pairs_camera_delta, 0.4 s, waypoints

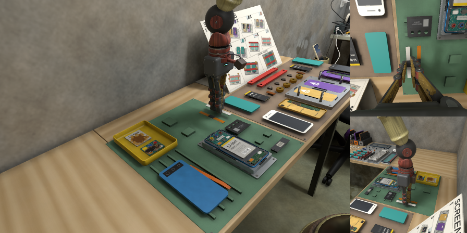R 148 -39 812, 8 85 52, -74 41 -54, 12. Camera 437, -9 -85 -52

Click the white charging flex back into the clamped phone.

position x=+1 y=-3 z=-23 rotation rx=+0.0 ry=+0.0 rz=-0.1 grip=-2
